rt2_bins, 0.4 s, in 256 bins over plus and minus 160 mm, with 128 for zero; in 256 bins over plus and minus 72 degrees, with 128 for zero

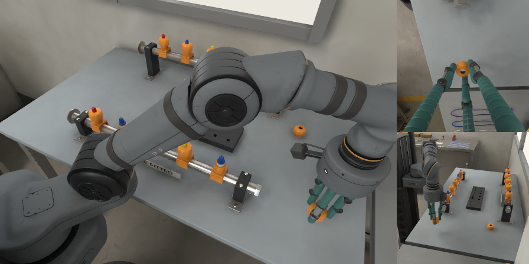R 363 -509 73, 1 0 -100, 77 64 1, 36. Base. Camera -3 -379 600, 64 30 -71, 43 -90 1

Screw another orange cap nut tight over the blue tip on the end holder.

0 134 175 183 127 128 174 189 128 128 128
